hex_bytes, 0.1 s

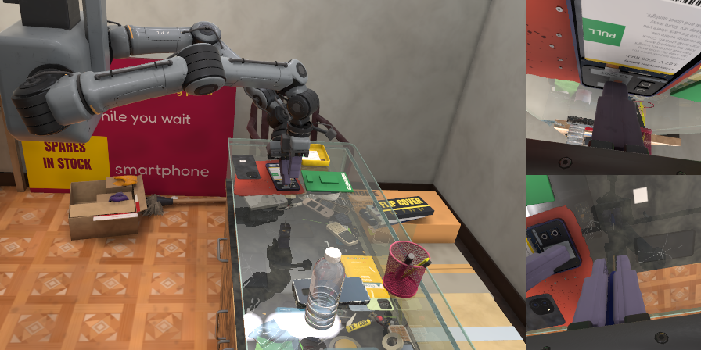R 150 662 1178, 0 100 -1, 10 -1 -99, 9. L 141 737 1254, 15 73 -67, 97 0 23, 0. Base. Camera 1723, 5 50 87, 100 -9 0

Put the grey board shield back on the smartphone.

800800800800800800FFF7C97F17AD800800800FFB800800800
